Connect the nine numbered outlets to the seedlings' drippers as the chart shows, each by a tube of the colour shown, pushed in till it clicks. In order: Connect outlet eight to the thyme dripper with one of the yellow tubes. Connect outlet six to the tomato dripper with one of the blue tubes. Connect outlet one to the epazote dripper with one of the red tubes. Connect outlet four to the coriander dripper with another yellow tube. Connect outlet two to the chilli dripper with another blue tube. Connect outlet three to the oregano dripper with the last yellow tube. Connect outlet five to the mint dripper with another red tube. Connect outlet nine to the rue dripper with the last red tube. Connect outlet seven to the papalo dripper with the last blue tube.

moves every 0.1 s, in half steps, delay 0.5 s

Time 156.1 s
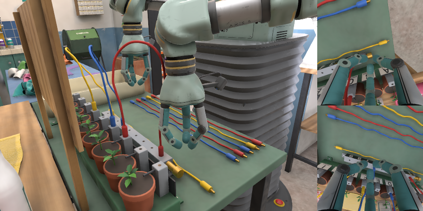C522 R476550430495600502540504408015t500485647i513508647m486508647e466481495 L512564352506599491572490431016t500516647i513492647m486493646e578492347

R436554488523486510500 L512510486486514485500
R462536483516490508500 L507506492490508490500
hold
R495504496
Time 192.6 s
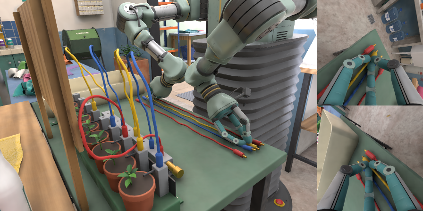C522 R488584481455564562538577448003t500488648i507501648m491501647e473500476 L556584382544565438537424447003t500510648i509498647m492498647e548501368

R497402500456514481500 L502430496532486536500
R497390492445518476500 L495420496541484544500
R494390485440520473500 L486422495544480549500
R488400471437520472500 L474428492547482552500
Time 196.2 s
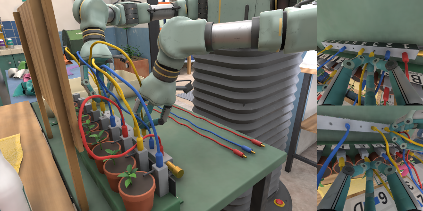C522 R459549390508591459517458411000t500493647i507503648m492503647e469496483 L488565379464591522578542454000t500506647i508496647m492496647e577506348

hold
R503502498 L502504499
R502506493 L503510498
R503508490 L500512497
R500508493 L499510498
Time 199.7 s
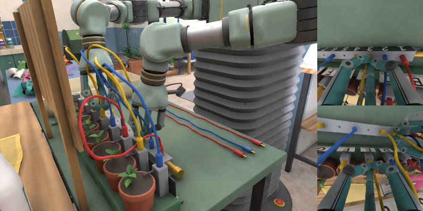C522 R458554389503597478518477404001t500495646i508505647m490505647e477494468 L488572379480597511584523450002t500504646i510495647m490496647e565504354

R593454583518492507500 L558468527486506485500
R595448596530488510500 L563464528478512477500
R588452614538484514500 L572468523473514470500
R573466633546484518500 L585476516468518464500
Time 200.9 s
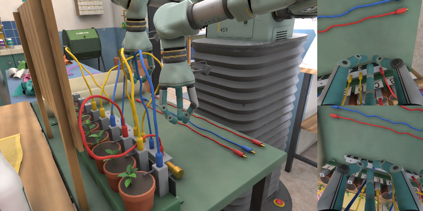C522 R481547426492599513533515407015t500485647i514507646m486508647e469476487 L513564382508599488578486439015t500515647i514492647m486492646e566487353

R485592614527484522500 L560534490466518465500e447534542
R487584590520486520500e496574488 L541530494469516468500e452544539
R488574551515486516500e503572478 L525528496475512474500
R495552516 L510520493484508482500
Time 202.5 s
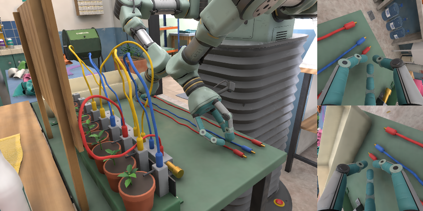C522 R475577469458568561539574445015t500485647i514507646m486508647e472489477 L541576375543567440538426445015t500515647i514492647m486492646e547489369

R505514516502496503500 L517514500496502498500
R507528530505492506500 L533530498493504498500
R508542534508492507500 L535544496492506496500
R505544526 L528544497
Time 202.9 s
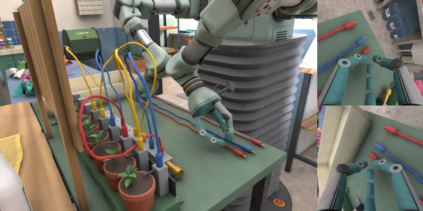C522 R475577469458568561539574445015t500485647i514507646m486508647e472489477 L541576374543567440539426445015t500515647i514492647m486492646e547489369

R504532515 L514532499
hold
Ri500502501
Rm501504501 L504506499i501497501m501497501
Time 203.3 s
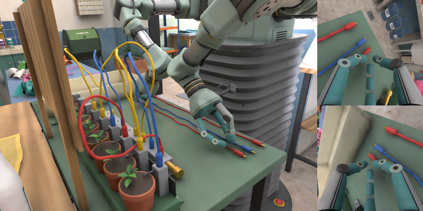C522 R475579470456566561539575446015t500485647i514507646m486508647e472491476 L542578374543566439538425446015t500515647i514492647m486492646e547491369

Ri501504502m501505501
Ri501505502 Li501495502m501495502
Ri501506502m501506501
Rm501507501 Li502494502m501494501
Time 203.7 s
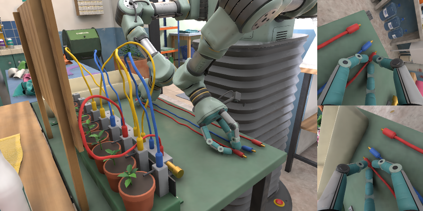C522 R476584473454564561539577449013t500485647i513505645m486505646e473495475 L545584374542564436536423447013t500515647i513495646m486495646e546496370

Rt500505500i496502501m505502501 Lt500495500i496499501m505499501
Ri496501501m505501501
Rt500505500i496500501 Lt500495500i496500501m505500500
Rt500505500i495500500m506500500 Lt500499500i495500501m506500500
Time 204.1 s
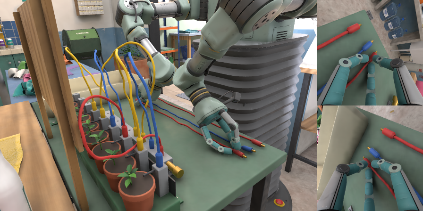C522 R476584473454564561539577449013t500485647i513504646m486504646e473496475 L545584374542564436536424446013t500515647i513496646m486496646e546496370

Rt500500499i495500500m501503500 Lt500495497i494501497m507501497
Rt500500499i497501500 Lt500492497i492502496m510502496
Rt500508497i491498496m509498496
Ri492498496 Lt500492497m509502496
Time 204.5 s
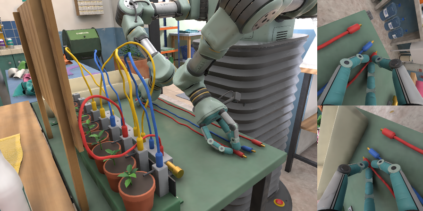C522 R476584473454564561539577449008t500488647i511504646m488503646e473496475 L546584374542564436536424446007t500512647i511497646m489497647e546496370

Rt500508497
hold
hold
R498478504492502496500 L502484499508498507500
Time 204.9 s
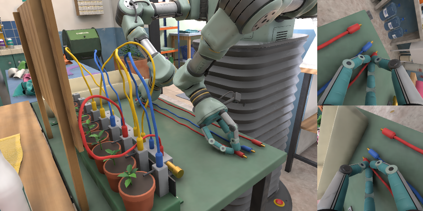C522 R476584473454564561539577449005t500488647i509502647m490503647e473496475 L546584374542564436536423447004t500511647i509498647m491498647e546496370

R498450504481504492500 L502466499515494514500
R497416502466510485500 L502440499525488526500
R497392500453516480500 L498424501535484536500
R494386495444520475500 L491418502542482546500i492503496
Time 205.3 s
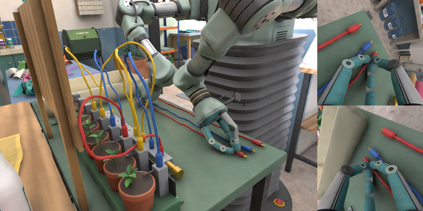C522 R476584473453564561539577449003t500490647i508502646m491503646e473496475 L546584374542564436536423447004t500511647i509497646m491498647e546496370

R487390490438522471500 L481420504547482550500
R482400483437522470500 L471428504547480550500
R478408477436520471500 L460434507547480550500
R474416469437520472500 L450440510547480550500
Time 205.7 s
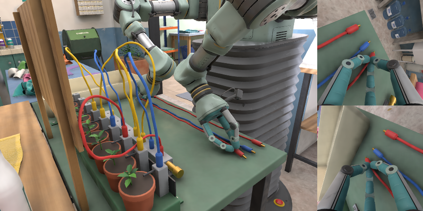C522 R476579473457570557540571443001t500493646i508503647m491504647e470490481 L545581374540570441541429443002t500507646i509496647m491497647e551493365

R472422463437520472500 L442444513548480551500
R471430454437522472500 L431448522548480551500
R470436447436522471500 L420452527548480551500
R468442437436522471500 L406458538548480551500e534548489
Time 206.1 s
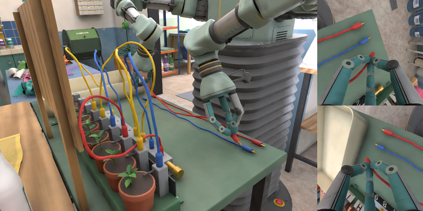C522 R475562471474590535541543419001t500493646i508503647m491504647e463478508 L543569375524590464562457434001t500507646i509496647m491497647e571484351

R464450429438520471500 L390464547547480550500e512552496
R464464419446518475500 L377474560541482544500e475550506
R463478410457514482500 L369484569534486535500
R451488399472510489500 L362492569521492522500
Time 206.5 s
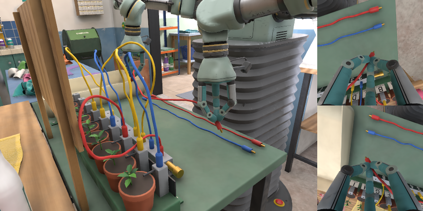C522 R471550465491600503535506406001t500493646i508503647m491504647e463479531 L533560378500600491576494436001t500507646i509497647m491497647e589487343

R437494387 L360496563
R420502380e486504378 L363504551
R410510380e492502366 L374514539
R408520394 L396528521
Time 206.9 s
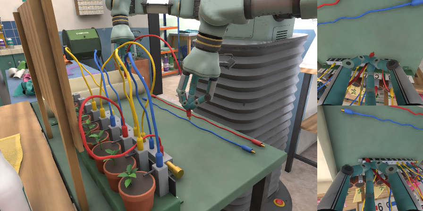C522 R466542453505595470522470407001t500493646i508503647m491503647e464486541 L516554385473595514580530448001t500507646i509497647m492497647e592494342

R417528413 L420544507
R437536440 L449552496
R458536464 L472554493
R480528483 L488540494
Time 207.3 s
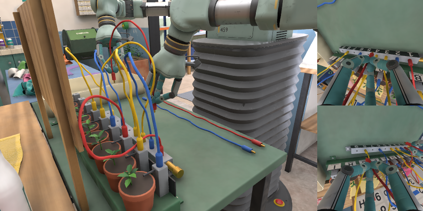C522 R456541435509591459516458411001t500493646i508503647m491503647e462490530 L493554395465591522578542454001t500507646i509497647m492497647e575499348

hold
hold
R501498502
hold
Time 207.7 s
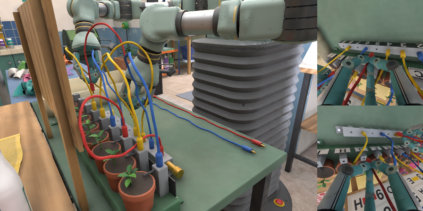C522 R442545420509591459516458411001t500493646i508503647m491503647e462491511 L478560398465591522578542454001t500507646i509497647m492497647e563503356

hold
hold
hold
R506496501 L504498499
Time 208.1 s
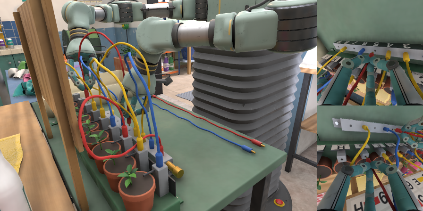C522 R439549418508591458516458411001t500493646i508503647m491503647e462493508 L476565397464591522578542454001t500507646i509497647m492497647e562506357

hold
hold
hold
hold
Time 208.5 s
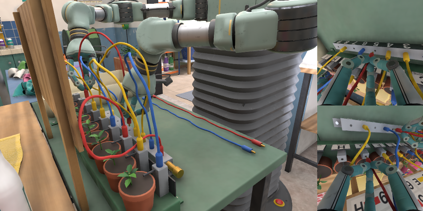C522 R439549418508591458516458411001t500493646i508503647m491503647e462493507 L476565397464591522578542454001t500507646i509497647m492497647e562506357

R501500502 L503500500
R502502503 L503504498
R501504504 L505508496
R501506504 L504510495
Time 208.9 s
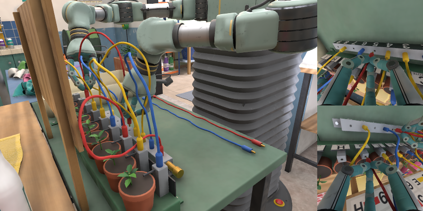C522 R439549418508591458516458411001t500493646i508503647m491503647e462493508 L476565397464591522578542454001t500507646i509497647m492497647e562506357

R500506500 L500508497
R500506497 L499506498
R501506494 L496506501
R501506494 L496506501
R499506496 L496508501
R502508499 L498510501
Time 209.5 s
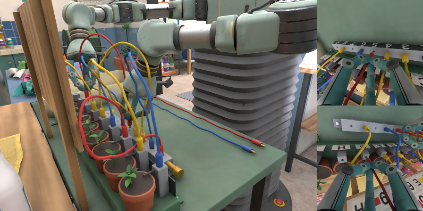C522 R439550418508591458516458411001t500493646i508503647m491503647e462494508 L476567396464591522578542454001t500507646i509497647m492497647e563507356

R503514500 L501516502
R507520502 L504522502
R507520502
R504518502
